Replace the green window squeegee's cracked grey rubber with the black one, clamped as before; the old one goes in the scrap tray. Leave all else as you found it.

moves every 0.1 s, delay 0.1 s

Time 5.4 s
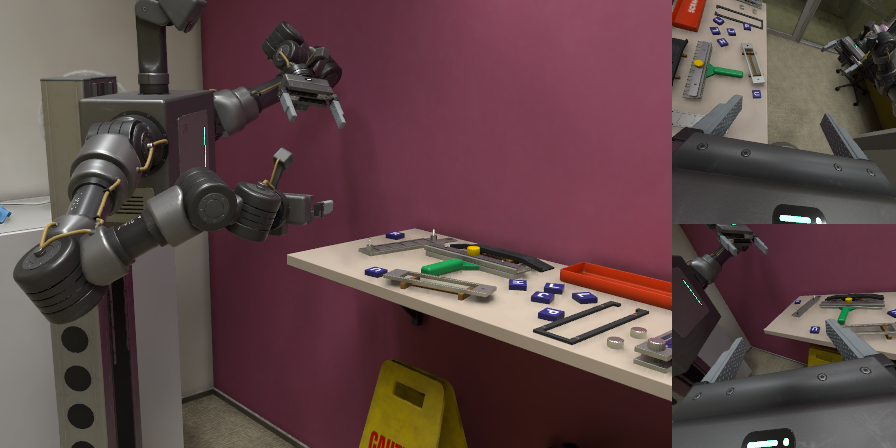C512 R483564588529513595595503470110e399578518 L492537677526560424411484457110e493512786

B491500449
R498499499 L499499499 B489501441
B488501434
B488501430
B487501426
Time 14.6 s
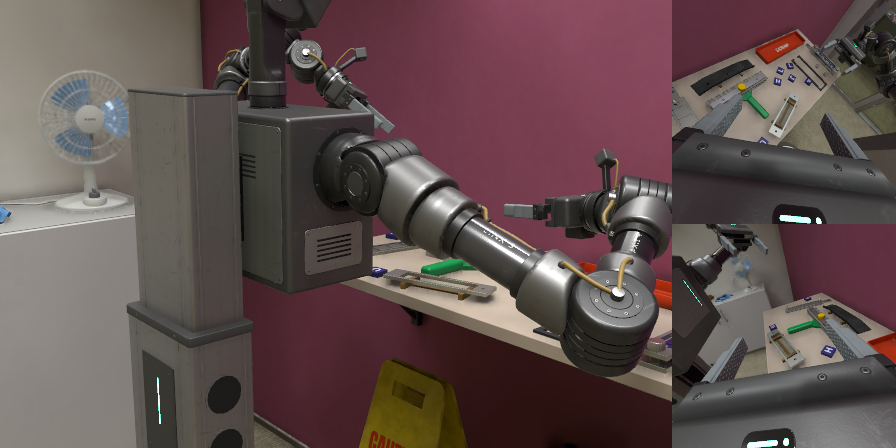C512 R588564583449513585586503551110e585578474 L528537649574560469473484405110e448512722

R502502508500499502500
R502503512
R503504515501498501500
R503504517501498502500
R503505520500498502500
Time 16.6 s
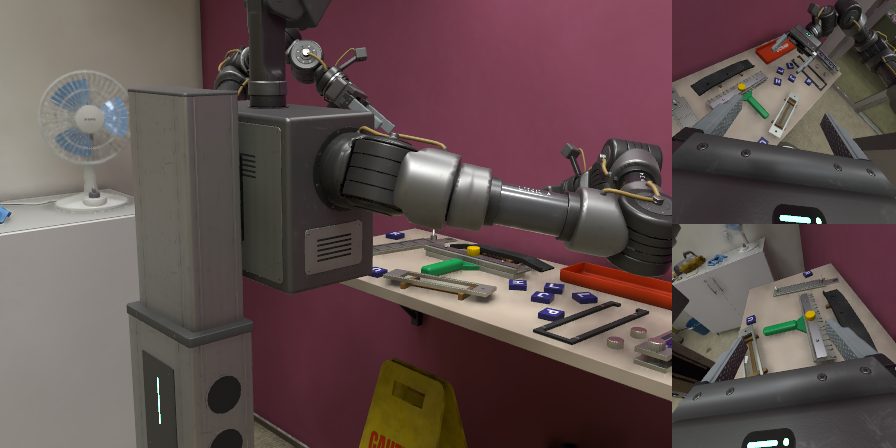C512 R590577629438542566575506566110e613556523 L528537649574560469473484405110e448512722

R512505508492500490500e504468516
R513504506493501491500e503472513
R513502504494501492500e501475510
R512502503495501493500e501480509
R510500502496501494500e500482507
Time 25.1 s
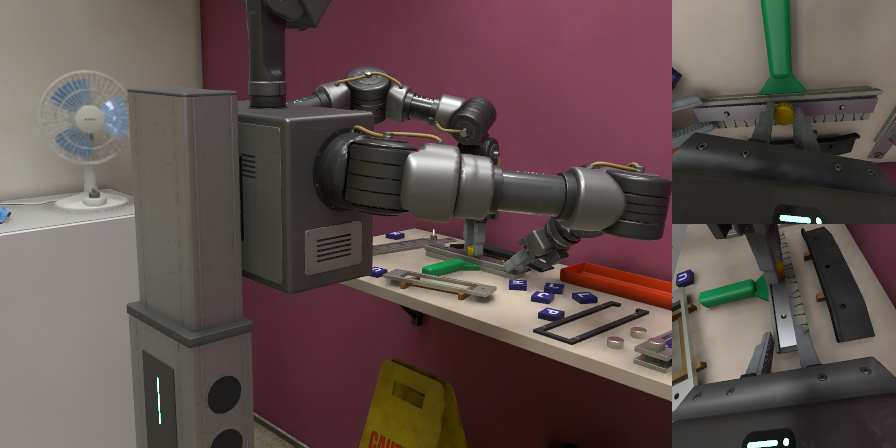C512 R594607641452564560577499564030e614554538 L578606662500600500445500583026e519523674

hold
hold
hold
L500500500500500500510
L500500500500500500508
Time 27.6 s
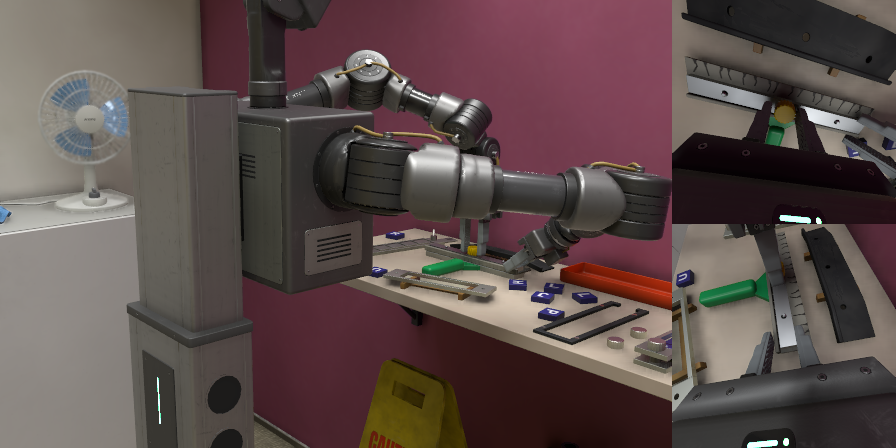C512 R594607641452564560577499564030e614554538 L577606662499600500551500414034e518514670

L500500500500559500500e500501500
L500500501499560500500e500500500
L501500500499559500500e500499499
L501499501500560500500e500499499
L500500500500560500500e500500500
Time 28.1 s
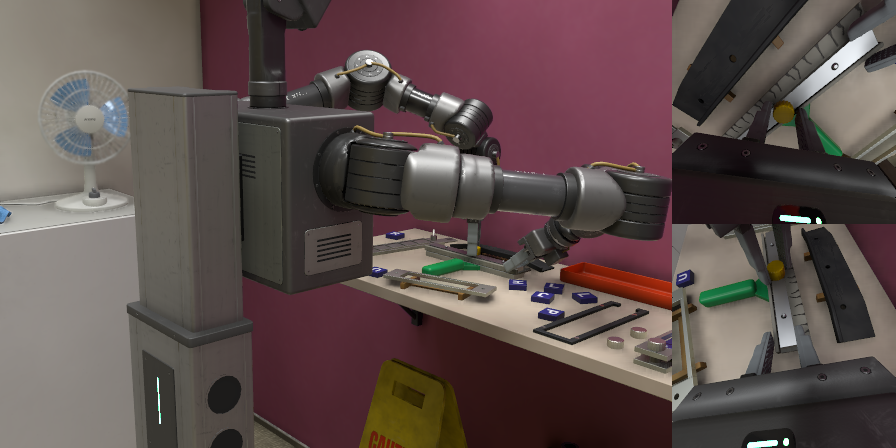C512 R594607641452564560577499564030e614554538 L578606662499600500452499412034e519514670

L500500500500560500500e499501502
L500500500499559500500e499500501
L500500500499559500500e499498500
L500500501500558500500
L500500500500558500500
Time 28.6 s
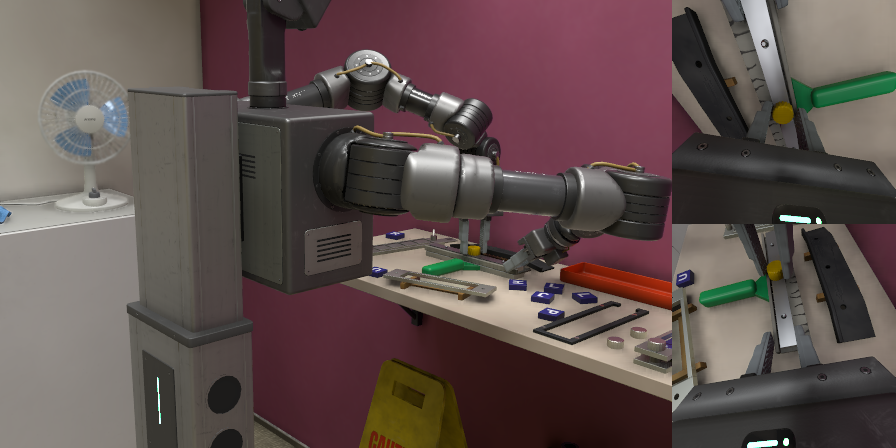C512 R594607641452564560577499564030e614554538 L578606663500600500400500498034e518513670

L500500500500547500500
L500500500500525500500
L500500500
hold
hold
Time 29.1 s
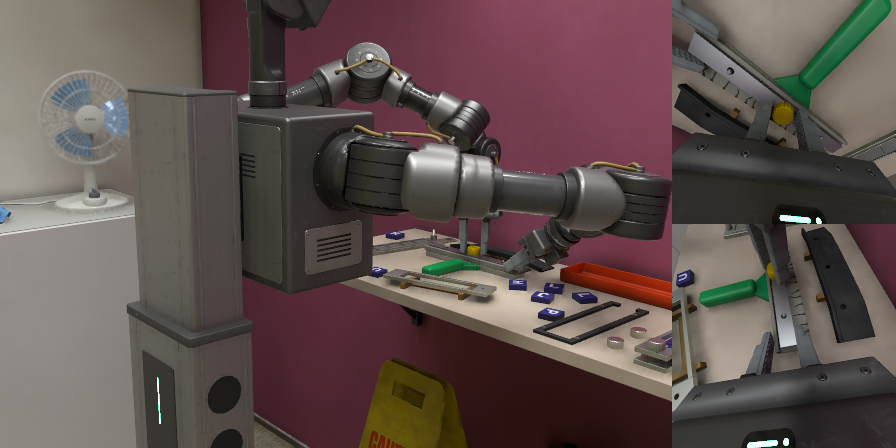C512 R594607641452564560577499564030e614554538 L578606662500600501408499540034e518510667

L500500500500499500494
hold
hold
L500500501500500500494
hold
hold
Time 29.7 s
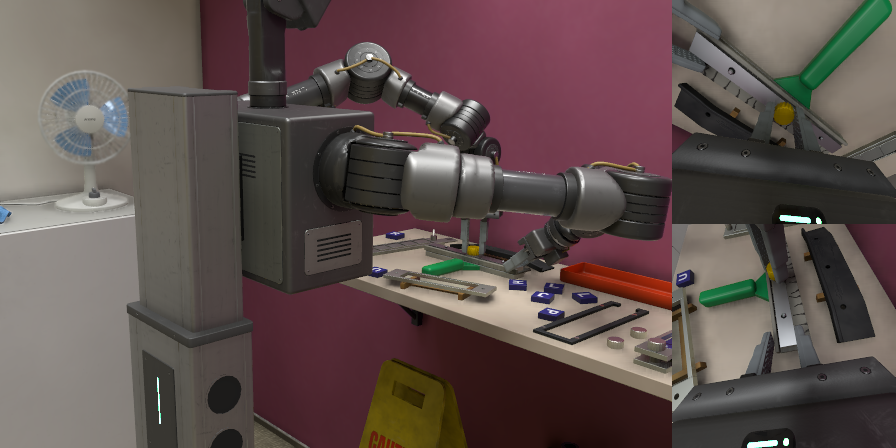C512 R594607641452564560577499564030e614554538 L578606662500600500408499539026e518510668

L500500501500496500500
L500500501500477500494
L500500501500456500500
L500500500500444500500
L500500500500442500500
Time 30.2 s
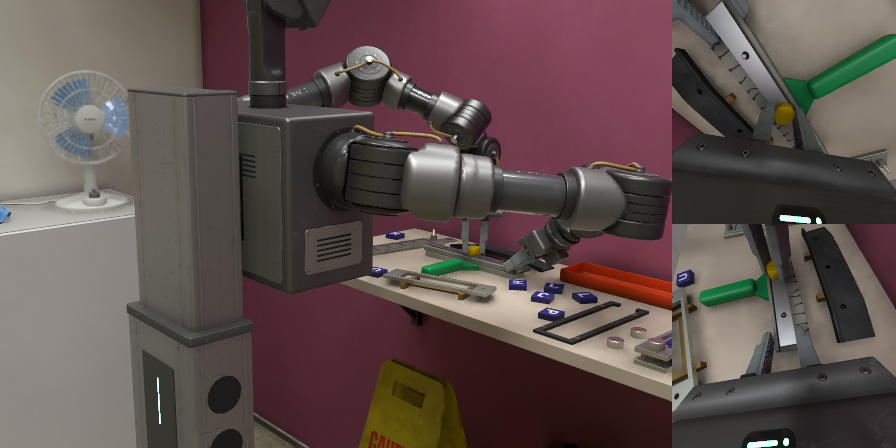C512 R594607641452564560577499564030e614554538 L578606663499600500402499479026e518513670

L500500500500441500500
L500500500500441500500
L500500500500441500500
L500500500500441500500
L500500500500441500500e501506502
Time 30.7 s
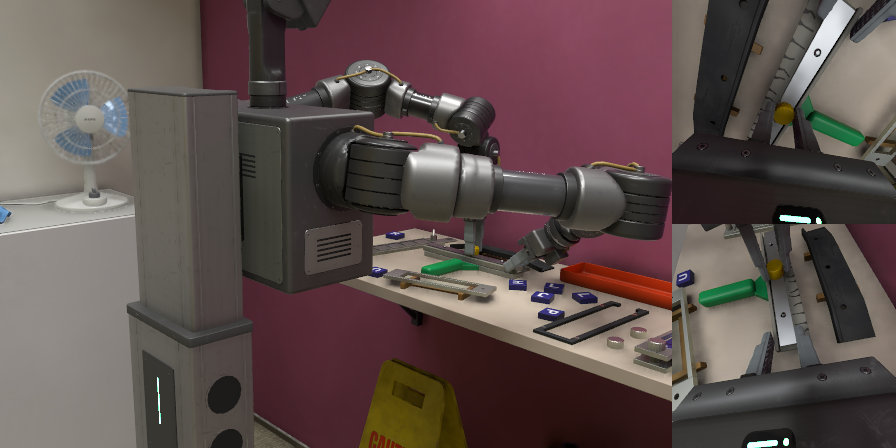C512 R594607641452564560577499564030e614554538 L578606663500600500460499408026e519520674

L500500499500442500500e501500499
L500500499500441500500e500499500
L500500499500441501500e500500499
L500500500500441501500e501499498
L501500499500441501500e501500498
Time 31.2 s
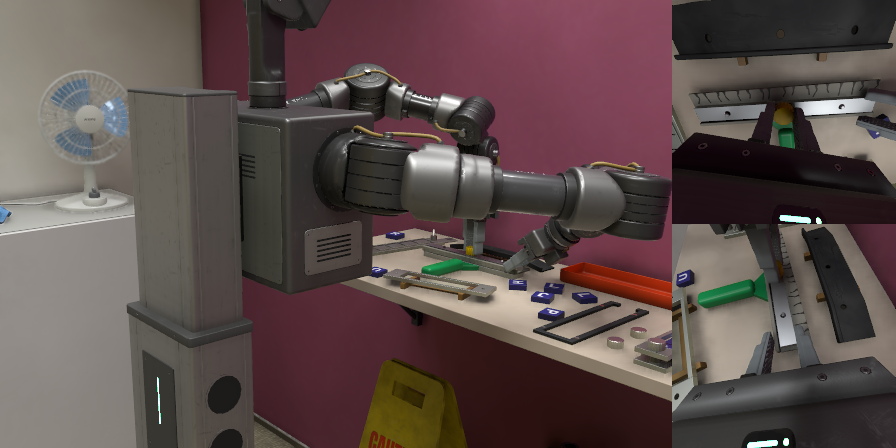C512 R594607641452564559577499564030e614554538 L577606663500600499566500425026e519520674

L501500499501441500500e501500499
L501500499501441500500e500499499
L500500499500441501500e500500499
L501500499500441501500e501502498
L501500499500440501500e501501498
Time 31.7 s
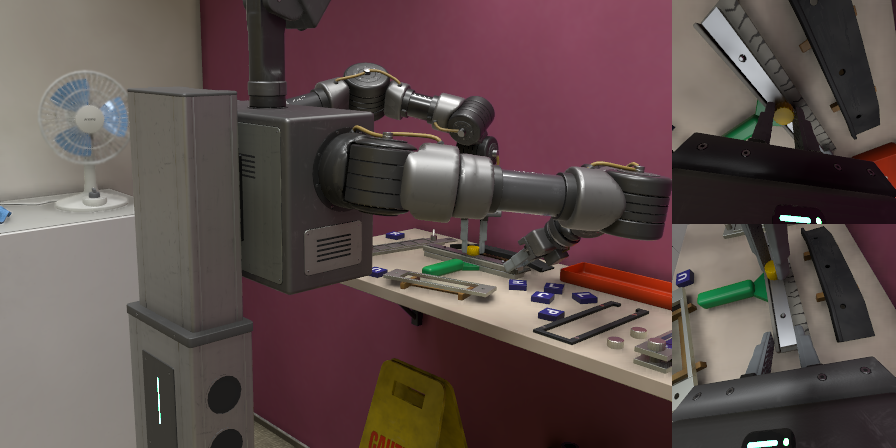C512 R594607641452564560577499564030e614554538 L577606663500600499598500519026e519521674

L501500499500441500500e500498499
L501500499500441500500e500498499
L501500499500441500500e501501499
L501500500500440500500e501501499
L501500500500441500500e501501499
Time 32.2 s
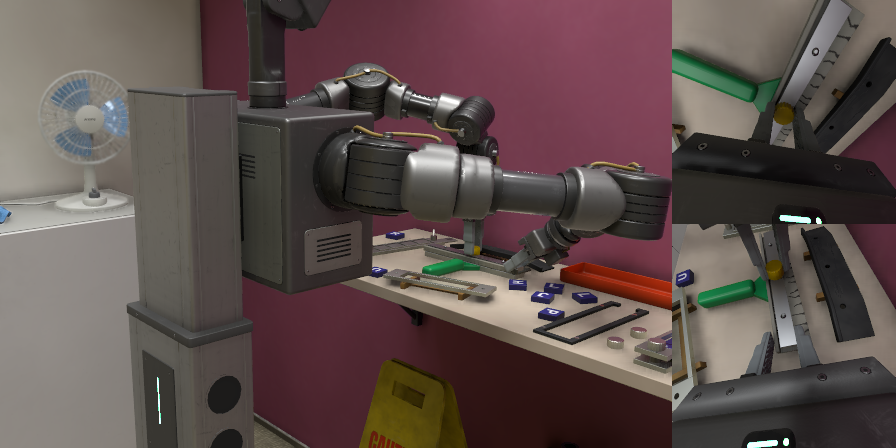C512 R594607641452564560577499564030e614554538 L577606663500600500543500591026e519520674

L501500500500441500500e501501499
L501500500500441500500e501500498
L501500500500441500500
L500500500500445500500
L500500500500464500500
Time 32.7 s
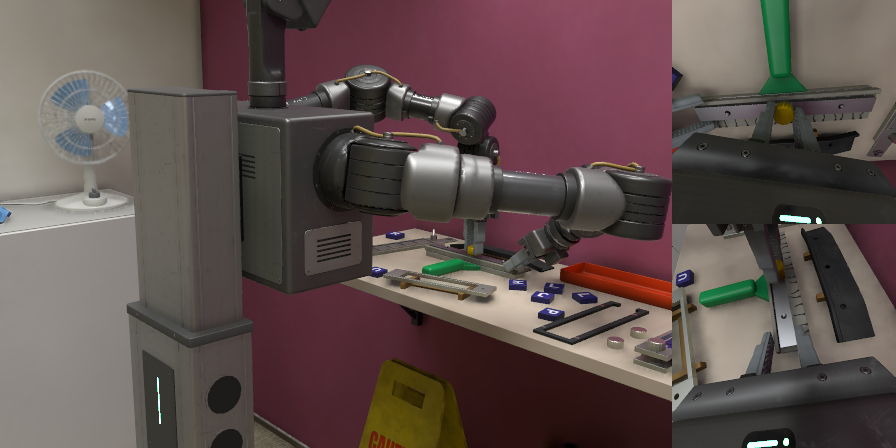C512 R594607641452564560577499564030e614554538 L578606662500600501445500583026e519523674

L500500500500485500500
hold
hold
L500500501500500500510
L500500501500500500508
hold
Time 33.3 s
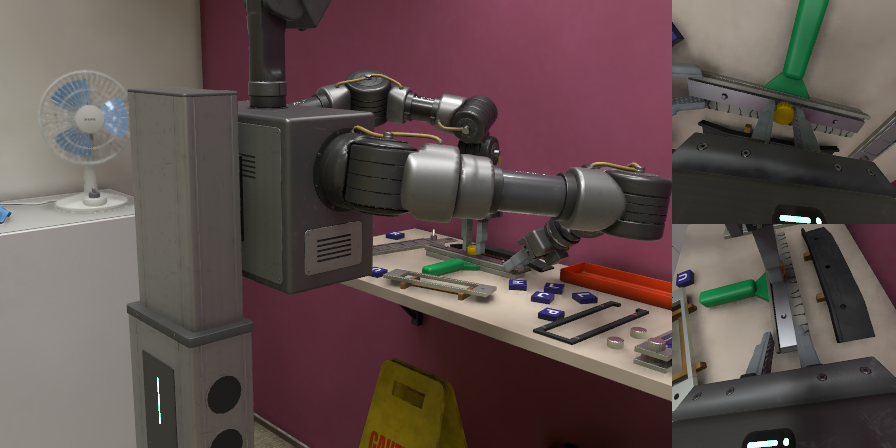C512 R594607641452564560577499564030e614554538 L578606662500600501434500575030e519524674

hold
L500500500500504500500
L500500499500524500500e499492498
L500500499500545500500
L500500500499556500500
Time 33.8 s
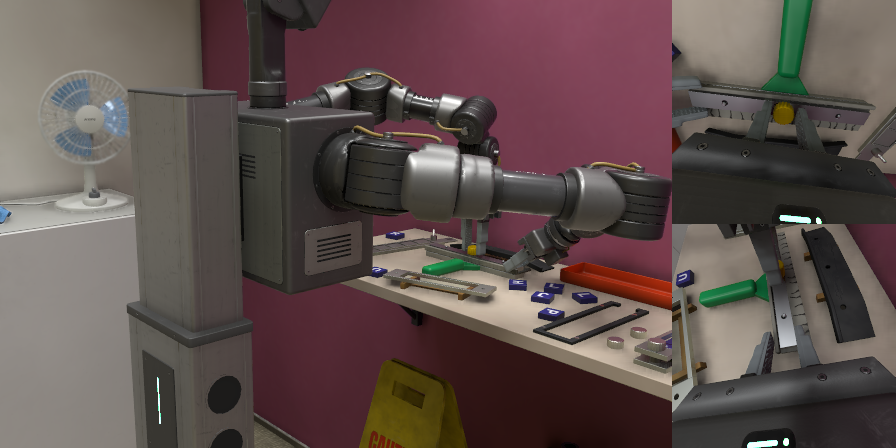C512 R594607641452564560577499564030e614554538 L578606662500600501470500595034e519521674

L500500500499559500500
L500500501500559500500e498484494
L500500500500558500500
L500500500500559500500
L500500500500559500500e499493497
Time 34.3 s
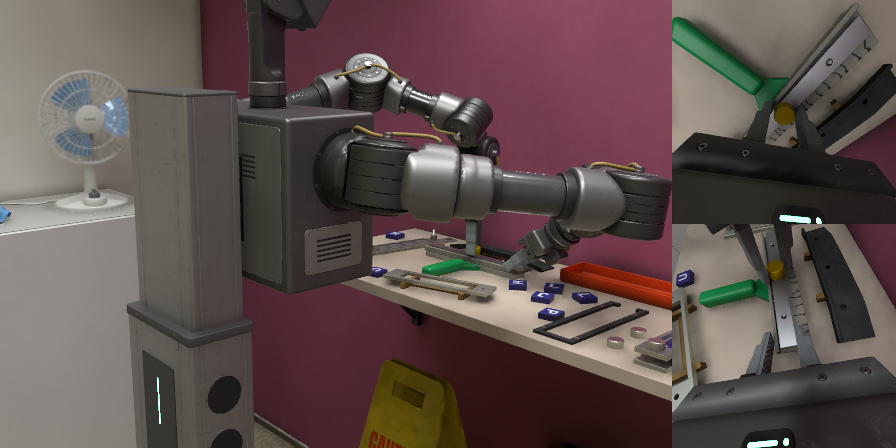C512 R594607641452564560577499564030e614554538 L578606662500600500559500581034e518514671

L500500500500559500500e499498500
L500500500499558500500e500500500
L500500500499559500500e500500500
L500500501500560500500e499500501
L500500500500560499500e500499500
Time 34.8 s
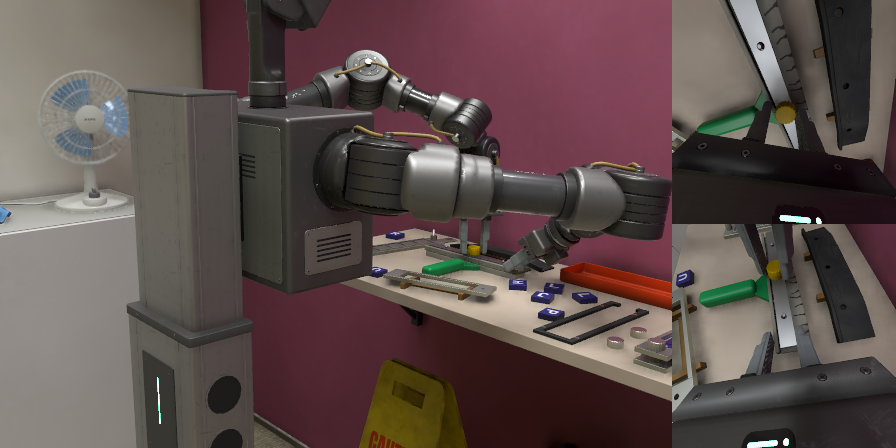C512 R594607641452564560577499564030e614554538 L578606662500600499599500489034e518514671

L500500500500558500500e500501500
L500500500500559500500e500500499
L500500500500560500500e500500499
L500500501500560500500e500499499
L500500501500558500500e500500500
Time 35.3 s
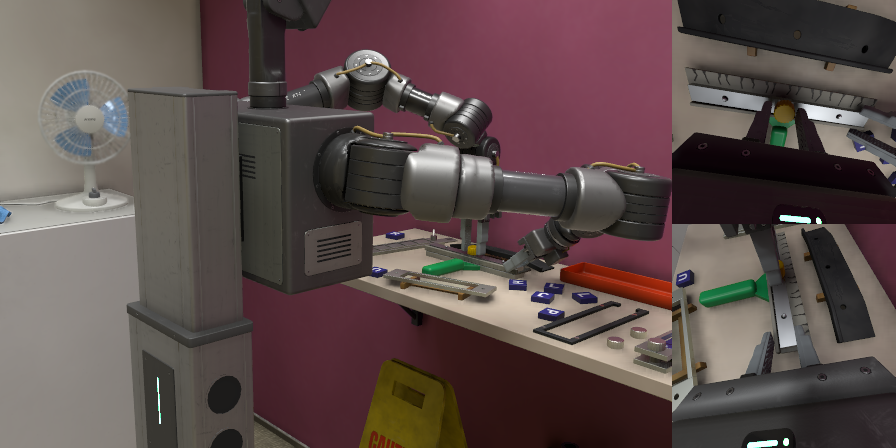C512 R594607641452564560577499564030e614554538 L577606662499600500541500409034e518514670

L500500500499559500500e500500500
L500500500499559500500e500500500
L501500500500560500500e500501500
L501500500500559500500e500500499
L500500500500559500500e500501501
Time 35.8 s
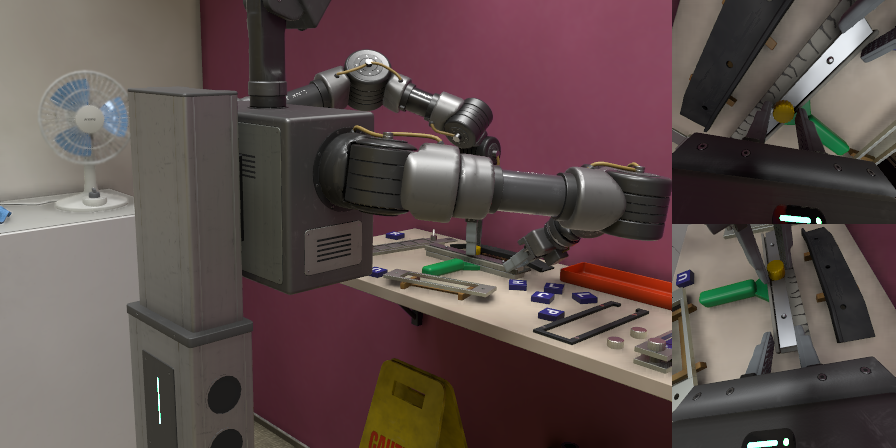C512 R594607641452564560577499564030e614554538 L578606662499600500443500418034e519514670

L500500501500560500500e499500501
L500500500499560500500e499498500
L500500500499559500500e499497499
L500500500500558500500
L500501500500555500500
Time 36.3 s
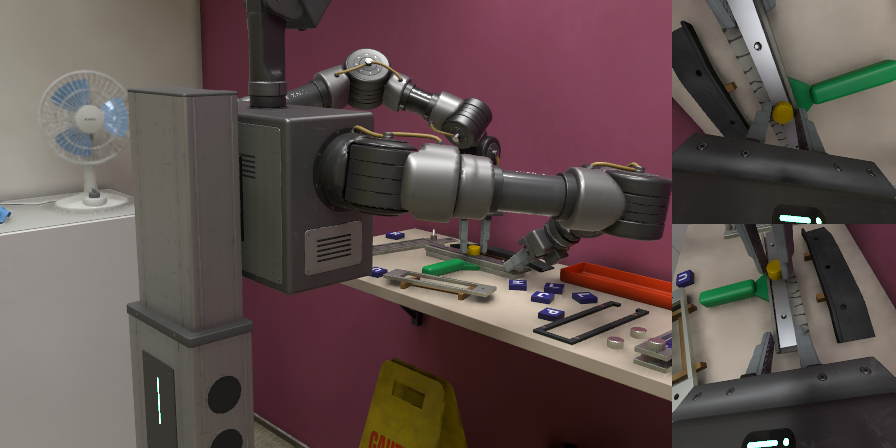C512 R594607641452564560577499564030e614554538 L578606663500600500402500518034e518512669

L500500500500537500500
hold
hold
hold
L500500500500500500494
hold
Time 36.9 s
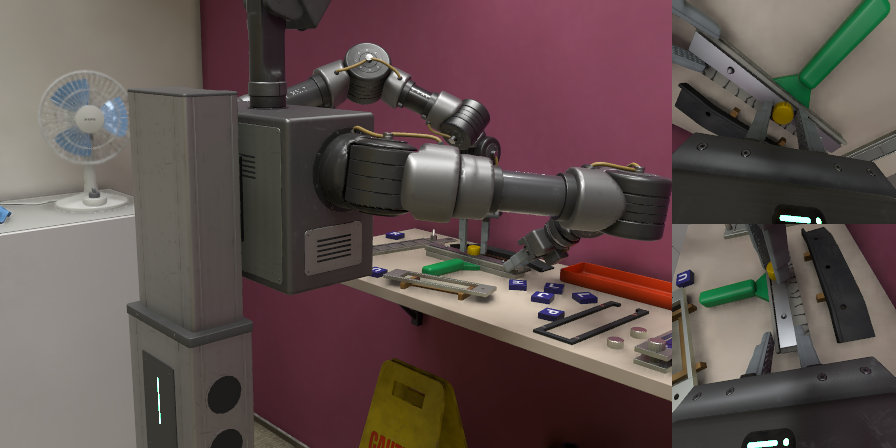C512 R594607641452564560577499564030e614554538 L578606662500600500408500540033e518510668

hold
L500500500500500500494
hold
hold
L500500500500487500500
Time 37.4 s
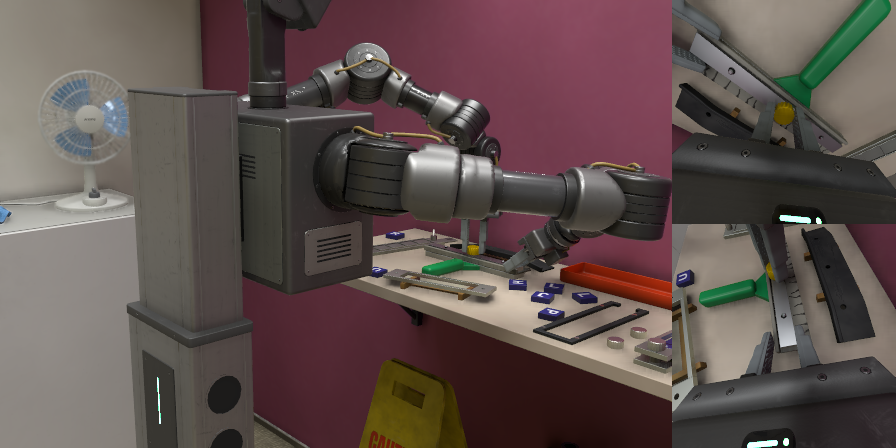C512 R594607641452564560577499564030e614554538 L578606662500600500408500540026e518510668

L500500500500465500494
L500500501500448500500
L500500501500442500500
L500500501500441500500
L500500500500441500500
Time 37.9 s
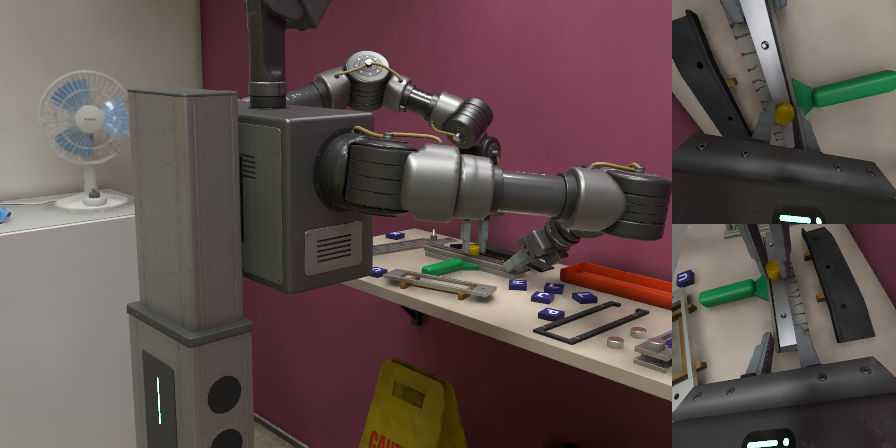C512 R594607641452564560577499564030e614554538 L578606662500600500409500459025e518516671

L500500500500441500500
L500500500500442500500
L500500500500441500500e501505502
L500500500500441500500e501501500
L500500500500441500500e501501500
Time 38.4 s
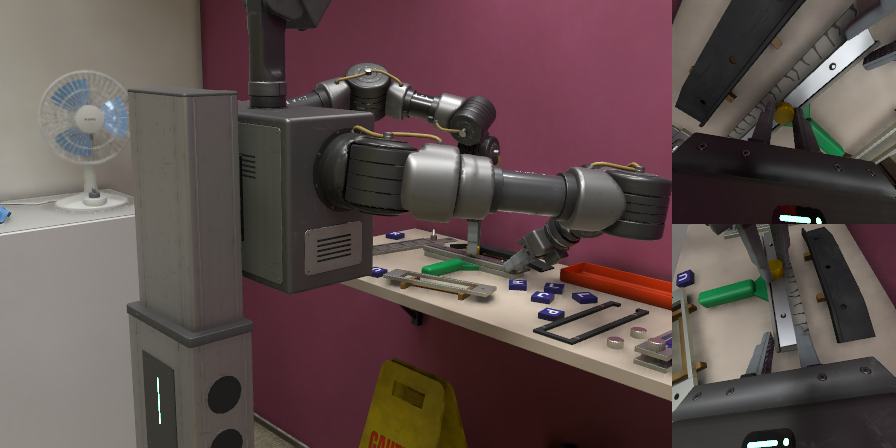C512 R594607641452564560577499564030e614554538 L578606663500600500500500400025e519520673

L500500500500441500500e500500500
L500500500500441500500e500499500
L500500499500440501500e500501500
L500500499500441501500e500501500
L500500499500441500500e500499500
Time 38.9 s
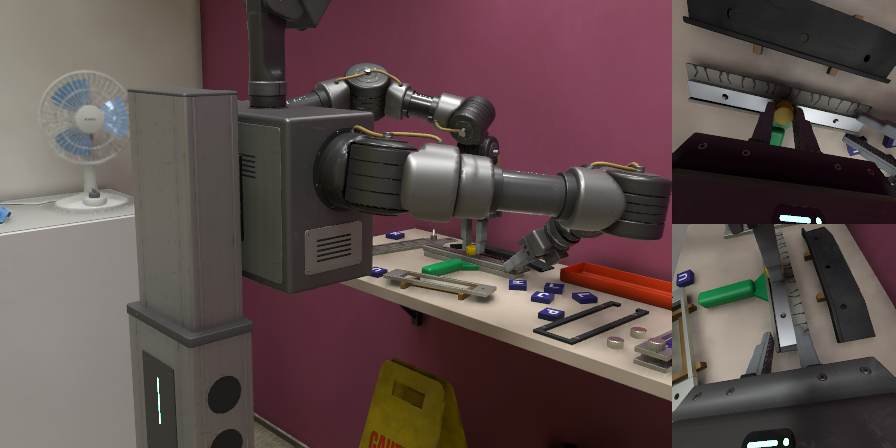C512 R594607641452564559577499564030e614554538 L577606663500600499586500449025e519520674

L501500499500441500500e500498499
L501500499500440500500e501500499
L501500499500440500500e501500499
L501500499500440500500e500499499
L501500499500441500500e501500498
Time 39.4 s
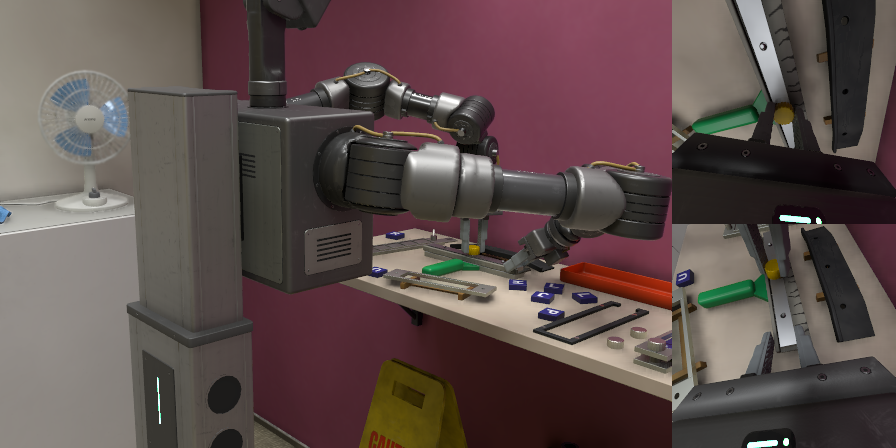C512 R594607641452564560577499564030e614554538 L577606663500600500587500549025e518520674

L501500499500441500500e501501499
L501500500500442500500e501500499
L501500500500441500500e501499498
L501500500500440500500e501500498
L501500500500440500500e501502499
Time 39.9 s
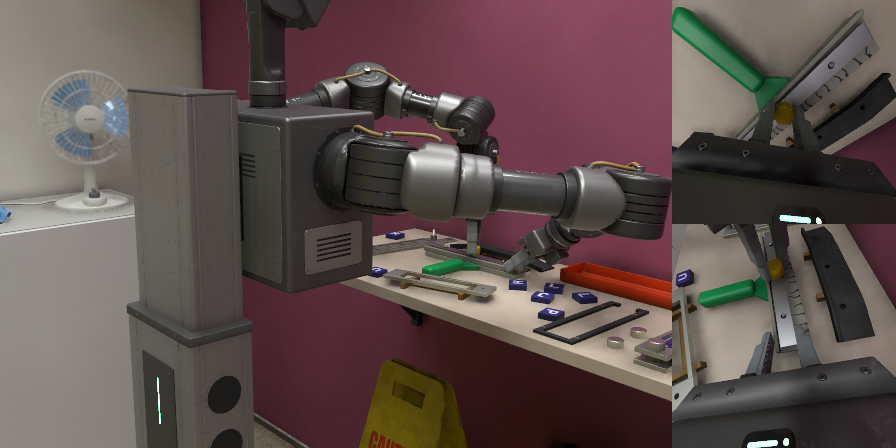C512 R594607641452564560577499564030e614554538 L577605663500600500513500599025e519520674

L501500500500440500500
L500500500500441500500e501503500
L500500500500453500500
L500500500500476500500
hold
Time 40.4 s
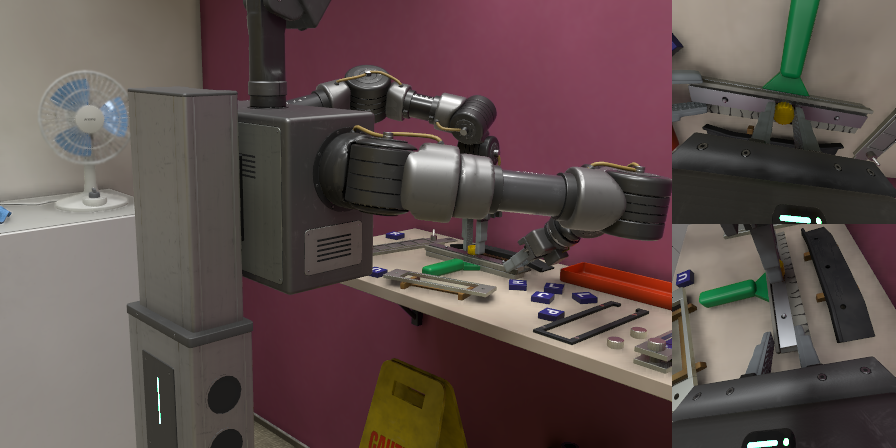C512 R594607641452564560577499564030e614554538 L578605662500600500435500576025e519522674

L500500501500499500500
hold
L500500501500500500510
L500500501500500500508
hold
hold
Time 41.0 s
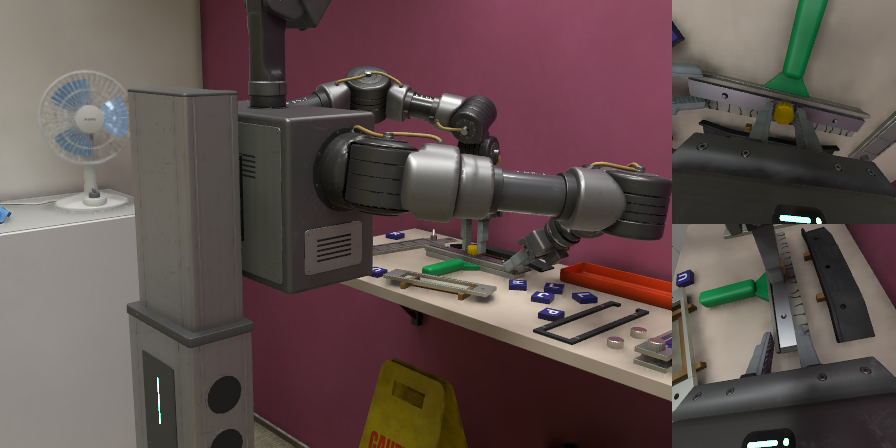C512 R594607641452564560577499564030e614554538 L578605663500600500435500576033e519522674

L500500500500504500500
L500500499500523500500
L500500499500544500500
L500500500500556500500e498485495
L500500500500559500500
